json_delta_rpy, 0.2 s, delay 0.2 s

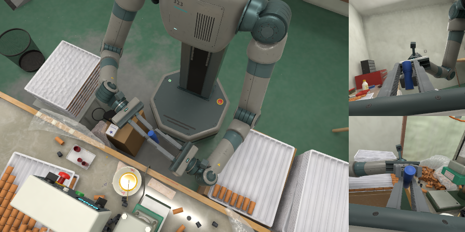R 509 21 215, 30 94 -19, 95 -30 0, 18. L 508 24 247, -16 -93 33, -99 14 -7, 34. Base. Camera 699 189 1136, -31 -14 -94, -42 91 1

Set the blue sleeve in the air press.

{"right": {"grip": 0.10}, "left": {"position": {"x": 6.5, "y": 22.7, "z": -5.8}, "rotation": {"roll": 0.9, "pitch": 0.5, "yaw": 0.5}}}
